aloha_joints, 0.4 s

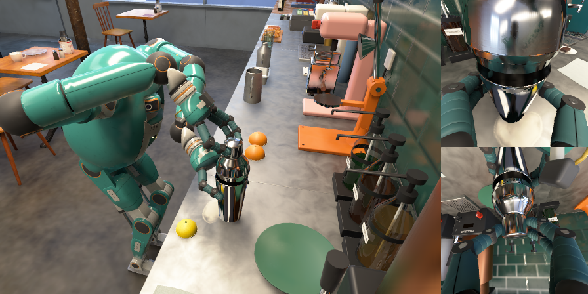R joints 33 111 10 116 -96 68 141, 522 -403 232, 71 -10 -70, 15 99 1, 38, tips 0 -28 145, 12 26 146, -12 29 147. L joints 129 -12 -100 52 -148 45 11, 529 -406 97, 75 -58 -32, -61 -80 0, 67, tips 0 40 145, 12 -44 147, -12 -44 147. Torso joints 426. Camera 623 -965 611, -18 81 -56, 98 22 1
[2.258, -0.215, -1.742, 0.914, -2.575, 0.784, 0.195, 0.53, 0.000, 0.040, 0.145, 0.012, -0.044, 0.147, -0.012, -0.044, 0.147, 0.584, 1.933, 0.173, 2.032, -1.676, 1.192, 2.460, 0.30, 0.000, -0.028, 0.145, 0.012, 0.026, 0.146, -0.012, 0.029, 0.147, 0.426]

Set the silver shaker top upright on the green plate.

[2.258, -0.215, -1.742, 0.914, -2.575, 0.785, 0.195, 0.42, 0.000, 0.008, 0.136, 0.012, -0.016, 0.142, -0.012, -0.016, 0.142, 0.587, 1.966, 0.174, 2.013, -1.637, 1.179, 2.444, 0.18, 0.000, 0.002, 0.133, 0.012, 0.003, 0.138, -0.012, 0.003, 0.138, 0.426]
